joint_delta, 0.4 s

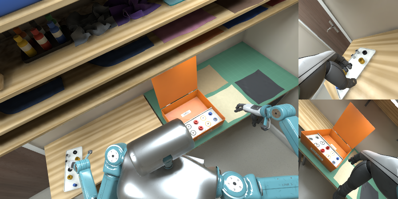R joints 88 77 -73 106 105 -64 -24, 471 -327 262, 0 0 -100, 63 78 0, 96, tips 15 -12 123, 21 106 124, 4 106 125. L joints -58 -2 68 133 21 -66 66, -18 600 100, 6 12 -99, 20 -97 -11, 32, tips 15 -23 124, 22 -70 125, 4 -71 126. Torso joints 306. Base. Camera -56 -77 1178, 48 29 -83, 29 -94 -16

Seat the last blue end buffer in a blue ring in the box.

R501499501499500498501500 L415453470402476639622499t500500500i500500500m500500500 T499 B500500500
